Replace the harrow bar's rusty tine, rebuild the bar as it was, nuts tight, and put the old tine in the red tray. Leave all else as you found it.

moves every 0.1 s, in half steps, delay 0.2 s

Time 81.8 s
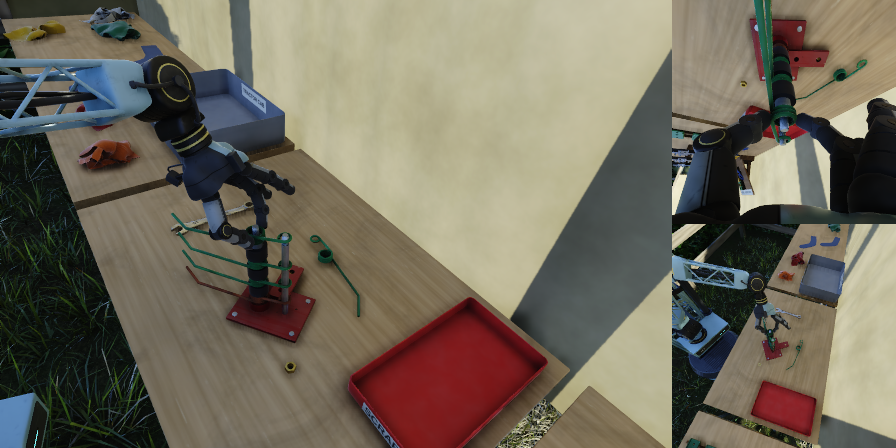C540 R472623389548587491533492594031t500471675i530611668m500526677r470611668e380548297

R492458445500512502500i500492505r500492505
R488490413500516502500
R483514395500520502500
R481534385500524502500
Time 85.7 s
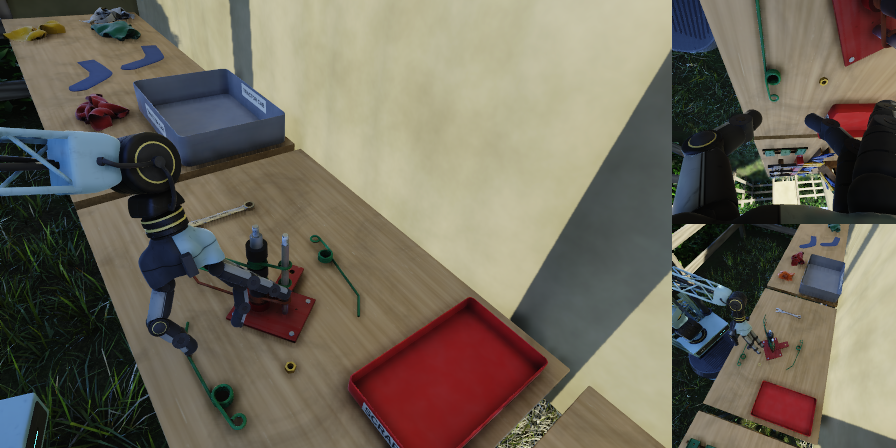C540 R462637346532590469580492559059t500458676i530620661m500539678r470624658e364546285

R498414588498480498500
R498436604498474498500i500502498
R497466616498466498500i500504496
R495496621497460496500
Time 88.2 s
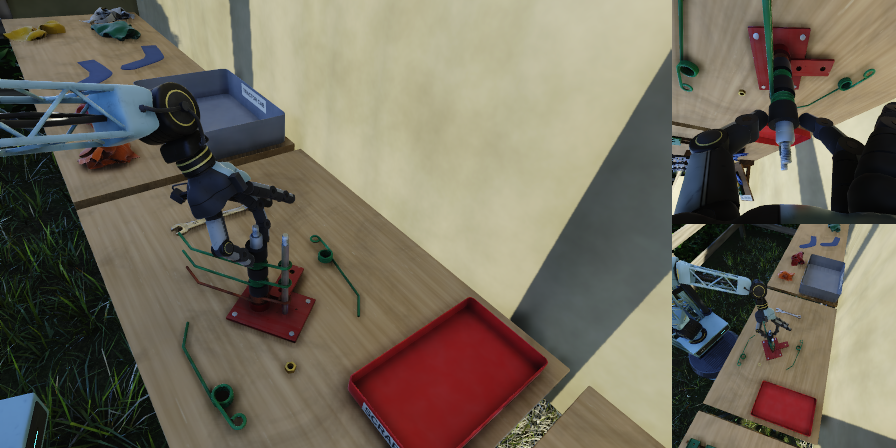C540 R473634389548587491533492594040t500467676i530625657m500530678r470624657e382548298

Rt500524492i500492507m500465486r500493506
R500486500i500492506m500467486r500492506
R500464498t500524492i500492506m500466486r500492506
R500436498t500523492i500492506r500492506
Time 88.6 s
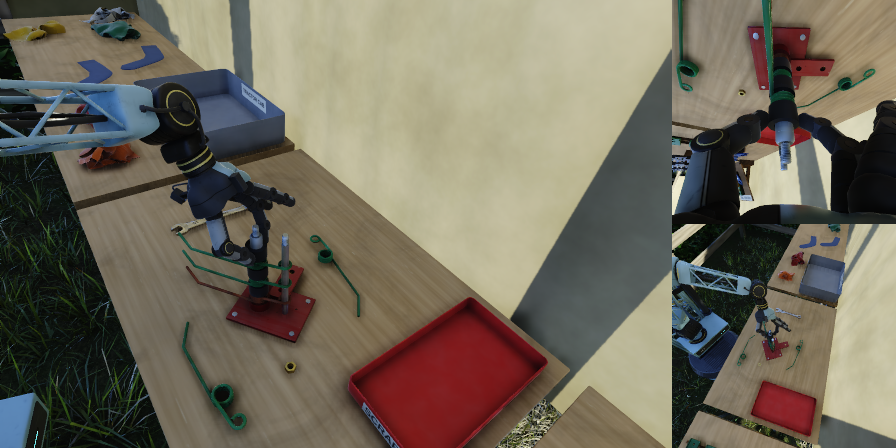C540 R473634389548587491533492594036t500469675i530619662m500527677r470618662e382548298

R500416500i500492505r500492505
R498410502i500492505m500467487r500492505
R498414502
R497434509500502500500t500522493i500494504r500493504
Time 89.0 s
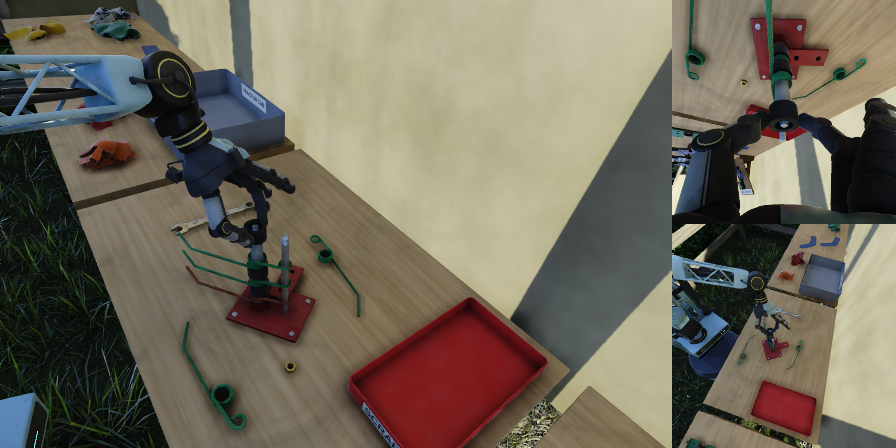C540 R473620389548587491533492594035t500469675i530608670m500528677r470609669e380548297

R495464519500504498500i500494503r500494503
R492502534500508498500
R486534547498512500500i500498501m500468488r500496502e543512533
R484558560498514500500t500521493i500497501r500495502
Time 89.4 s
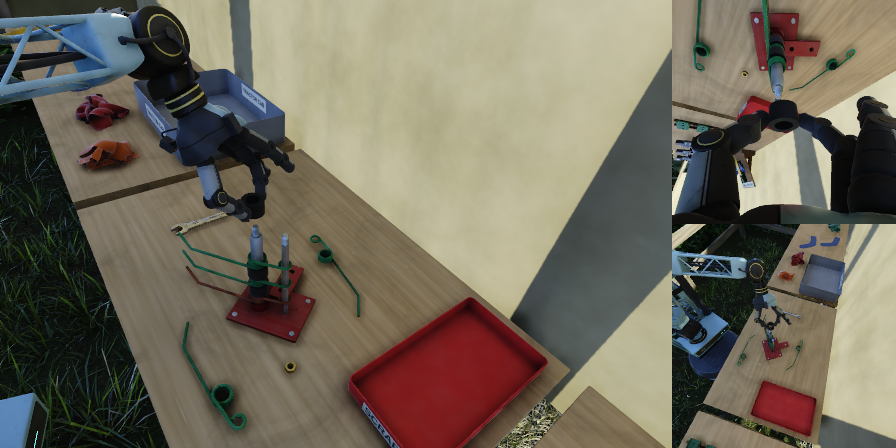C540 R472609392548587490534492594036t500469675i530601674m500528677r470601674e380548298

R480578571500516500500
R475588578500518500500
R475592578500520500500i500497501m500469488r500498501
R479592575500520500500
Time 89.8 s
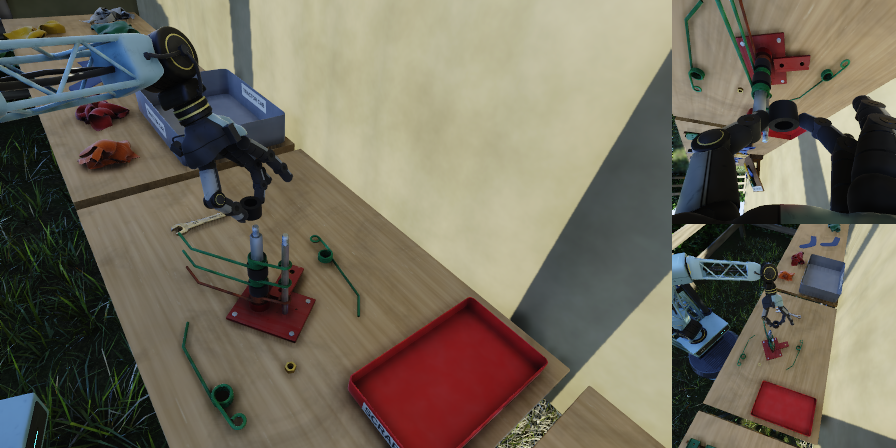C540 R468622405546587485544492589036t500469675i530597675m500528677r470596676e390551307

R479594573500520500500
R478592571502518500500e545548579
R480590569502518500500e556554573
R481586564500516500500e559560571
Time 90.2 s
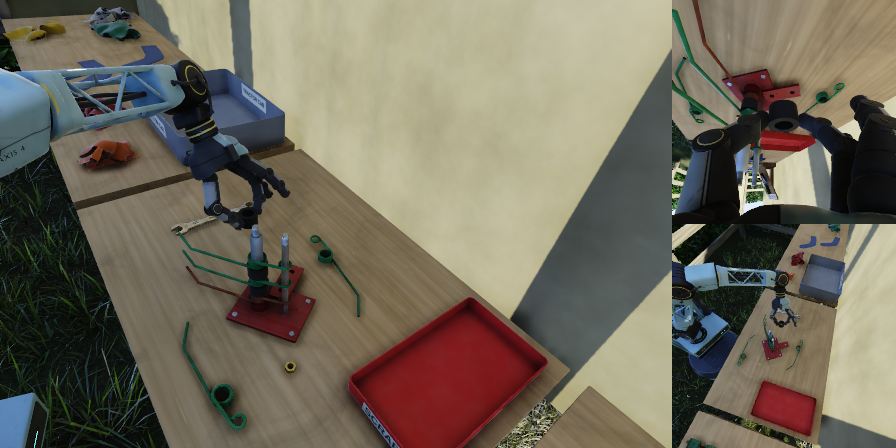C540 R463641420544587477557493582036t500469675i530595676m500528677r470595676e401559324

R483588562500516502500e557562571
R484590556500514502500e550562564
R490584536502510500500e539550546
R495574517e533536525
